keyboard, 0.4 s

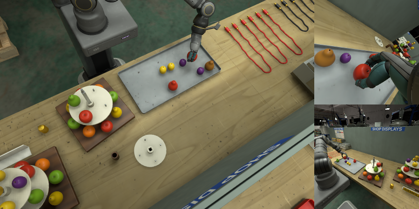R 221 827 604, 0 100 -1, -33 0 -95, 43, tips 13 10 105, 18 66 105, 3 66 105. Base. Camera 909, 6 92 38, 100 -6 0

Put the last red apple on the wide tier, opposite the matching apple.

> a85 r38 s42 e8 x15 thumb -1 1 0 index 0 -4 0 middle 0 -3 0
